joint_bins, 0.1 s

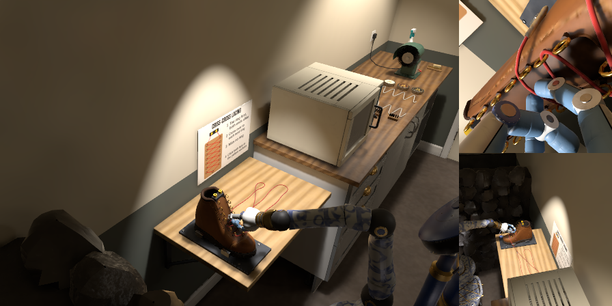R joints 13 6 27 104 -63 27 -35, 647 37 946, 84 -18 -51, 5 97 -26, 14, tips 0 28 101, 8 3 147, -8 4 147. Torso joints 257. Base. Camera 121 1125 2038, 38 -75 -54, -87 -48 5

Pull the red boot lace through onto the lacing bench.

127 128 128 127 129 133 129 17 128 127 127 128 128 128 128 128 128 128 128 128 128
